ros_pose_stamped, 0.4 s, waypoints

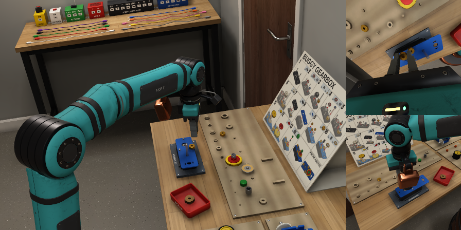R 696 -142 105, 1 0 -100, -97 -23 -1, 20. Camera -428 -597 928, 77 36 -53, 37 -93 -10
pose: {position: {x: 0.6963, y: -0.1417, z: 0.1048}, orientation: {x: -0.784, y: 0.621, z: -0.004, w: 0.001}}
gripper: {position: 0.0197}

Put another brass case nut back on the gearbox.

pose: {position: {x: 0.6534, y: -0.1002, z: 0.0997}, orientation: {x: -0.953, y: 0.304, z: 0.001, w: 0.000}}
gripper: {position: 0.0000}
